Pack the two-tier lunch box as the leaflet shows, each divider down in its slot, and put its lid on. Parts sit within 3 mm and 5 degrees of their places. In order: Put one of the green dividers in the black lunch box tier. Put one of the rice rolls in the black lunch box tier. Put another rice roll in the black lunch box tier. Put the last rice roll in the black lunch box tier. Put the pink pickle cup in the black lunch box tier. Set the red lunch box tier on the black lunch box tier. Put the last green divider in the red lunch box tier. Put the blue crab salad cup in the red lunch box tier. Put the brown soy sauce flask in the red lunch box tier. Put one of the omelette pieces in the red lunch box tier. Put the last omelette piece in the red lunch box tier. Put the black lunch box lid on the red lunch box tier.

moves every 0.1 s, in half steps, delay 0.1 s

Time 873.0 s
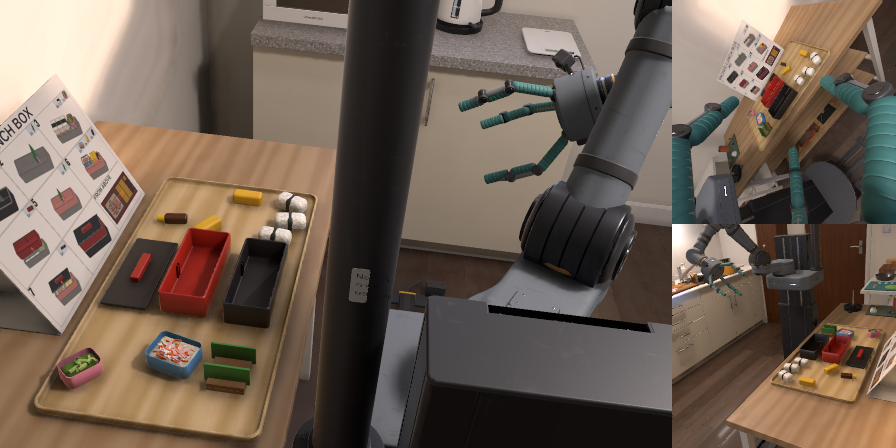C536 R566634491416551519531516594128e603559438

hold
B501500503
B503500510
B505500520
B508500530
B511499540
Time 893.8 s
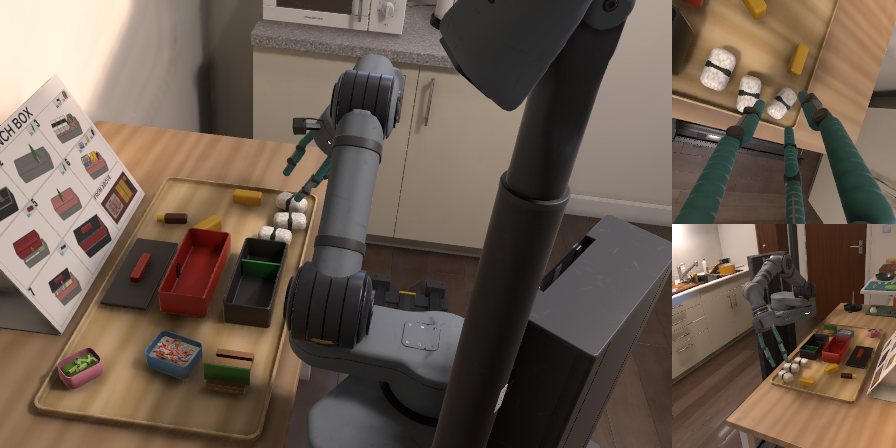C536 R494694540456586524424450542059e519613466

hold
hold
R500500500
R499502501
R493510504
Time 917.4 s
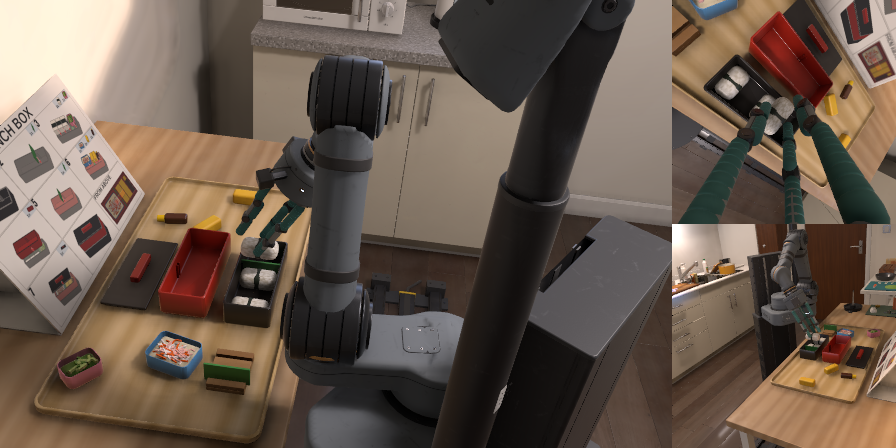C536 R477685477450586507414450510040e510589423

R492514448
R495518473
R500514492499498499500
hold
hold
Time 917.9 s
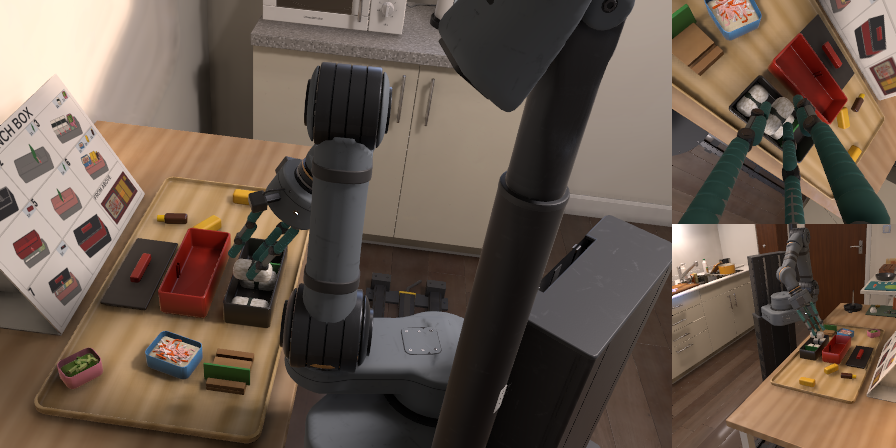C536 R476688470450587506414450509040e510588418

hold
R500512500499498501500
R503524500
R503532500
R501534499
R501530499
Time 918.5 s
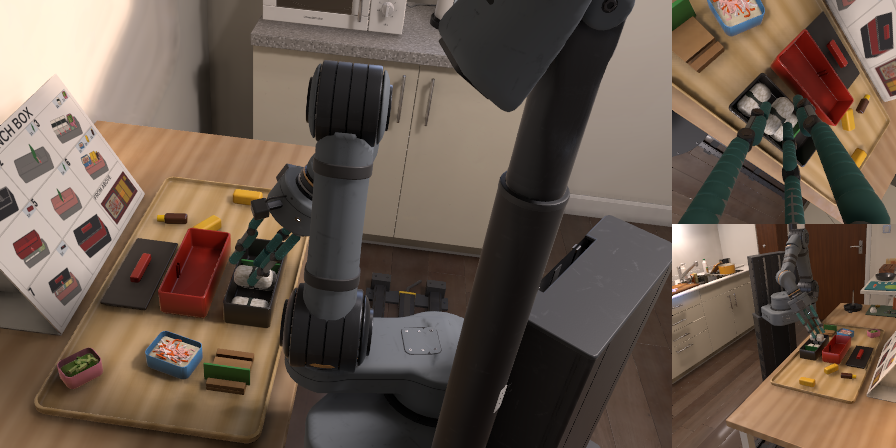C536 R476694470450586505414449509041e511590424

R501522499500498500507
R500510500
R500502500
R500500500
hold
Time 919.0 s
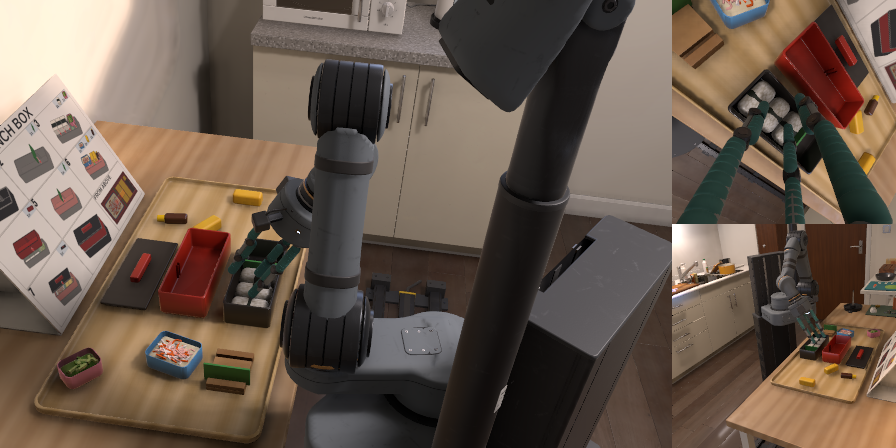C536 R476698470449586504414449508048e511591426

hold
R500482500
R499466499
R496462496500498497500
R487468490501494496518
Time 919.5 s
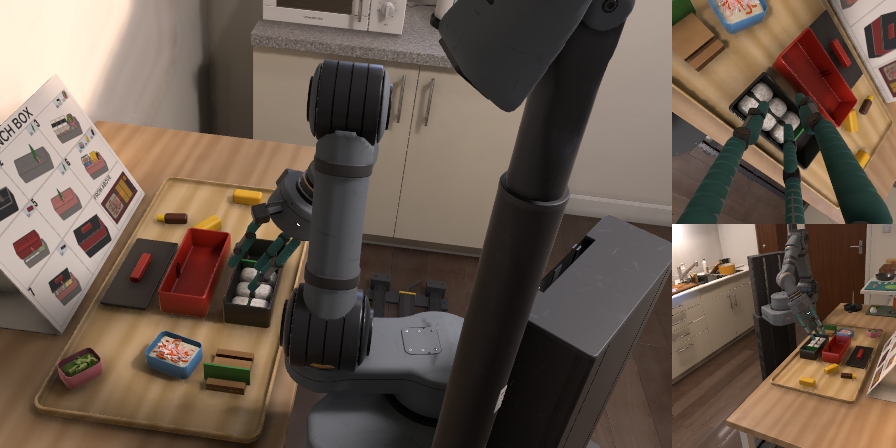C536 R476693469450586504414450508048e511590423

R467480477503486494500
R446490459503478491500
R428496445504474487500
R420500439505470486500
R417500436505470486500
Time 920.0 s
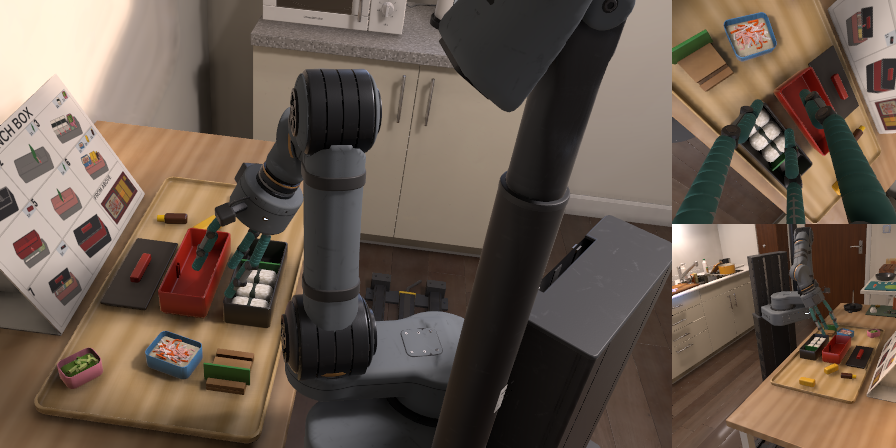C536 R463689459458591499410458491066e506588414

R418500438504470487500
R418500438504470487500
R417500439505470489500
R415498438505468489500
R418498438504468487500e445520488
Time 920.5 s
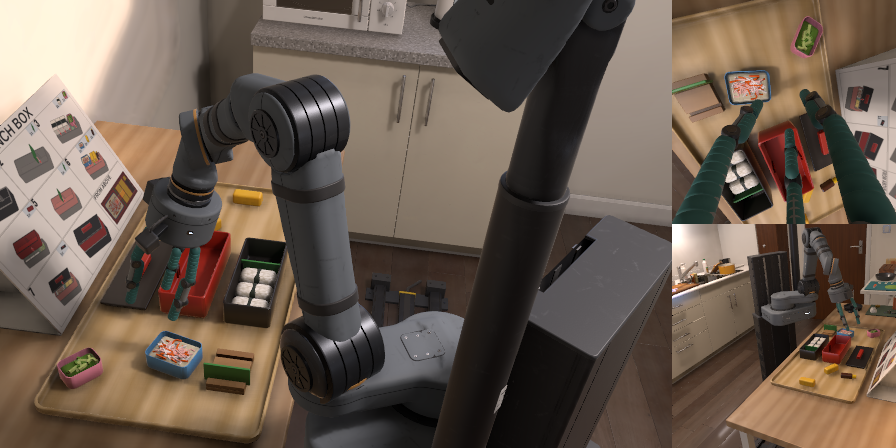C536 R438689440474596492412473460066e494591409

R418500438504470487500
R418502438505470489500
R421504443505472489500
R428508450504474490500
R451516464503482494500
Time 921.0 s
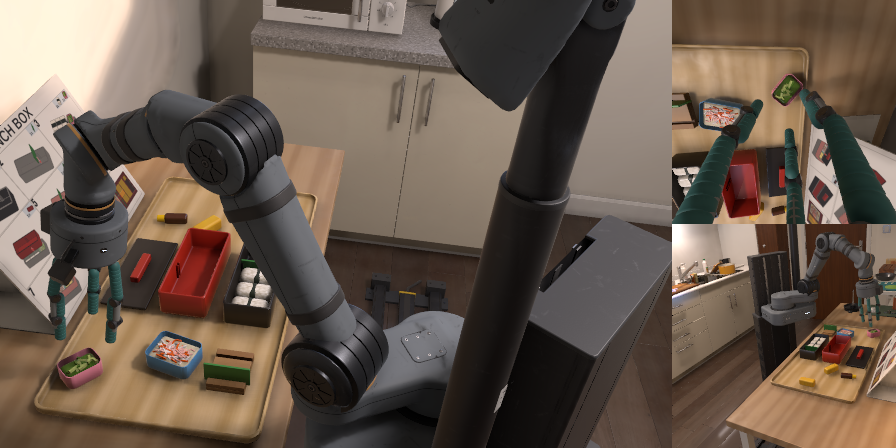C536 R416690424490599492424487436066e475598407

R473520479500490497500
R490512493500496500500
hold
hold
hold
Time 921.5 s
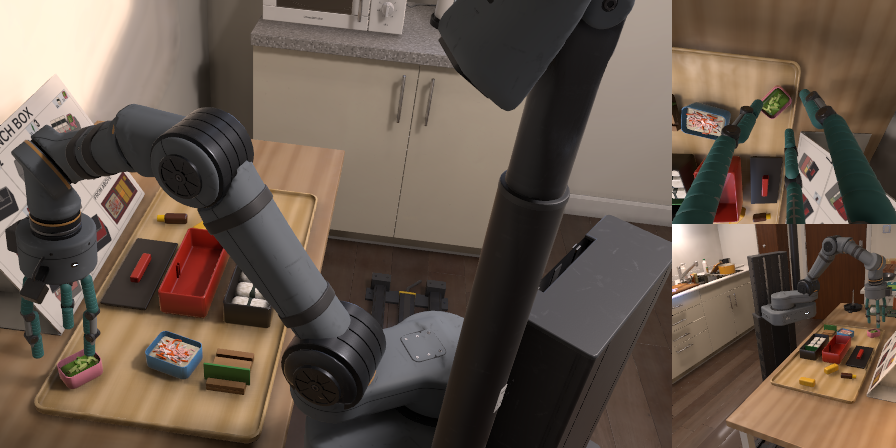C536 R413693421492599492427489433066e471601406

R503512494499498501500
R505522489
R504530487500498503500
R500536489
R498532493
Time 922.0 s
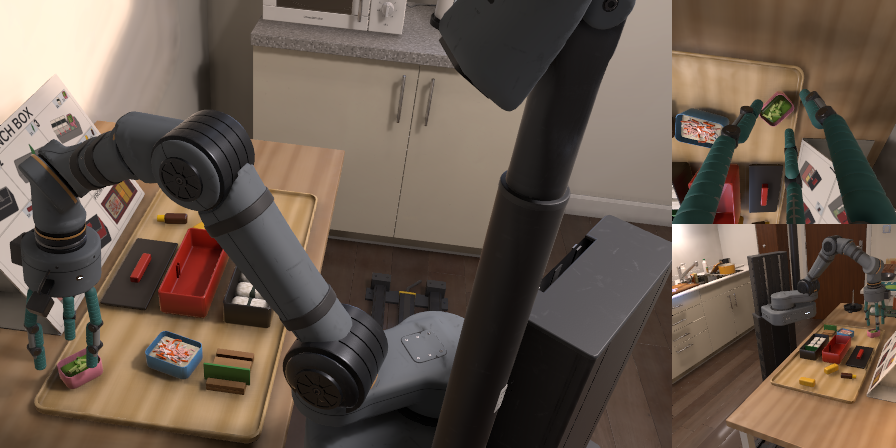C536 R413698419490599491428487432066e471601405

R499522499
R500510500
hold
hold
R500500500500500500482
hold
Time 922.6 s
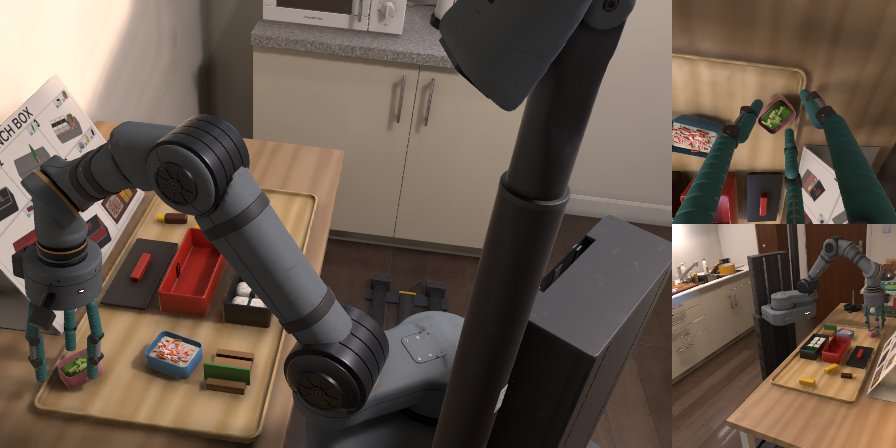C536 R413702418490599492428487432065e470603405

hold
hold
hold
hold
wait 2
R500482500
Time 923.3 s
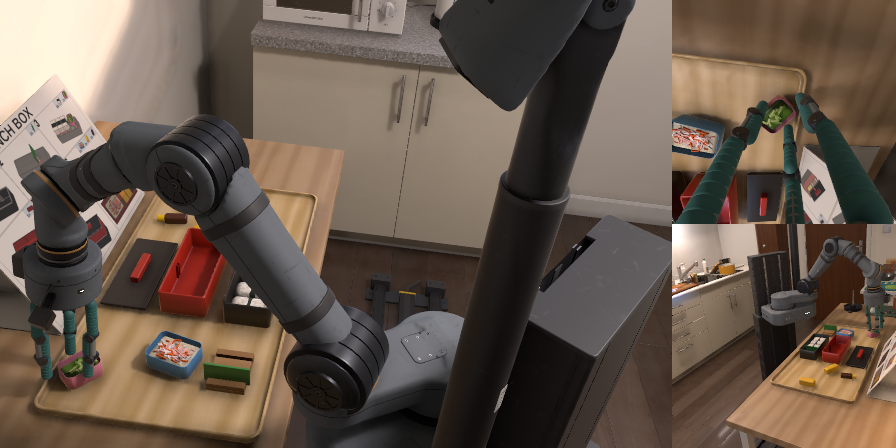C536 R413702418490599492428487432050e470603405

R501464501500502500500
R512444514500506500500
R525434529500512500500
R543446553503520500500
R559468571503524500500
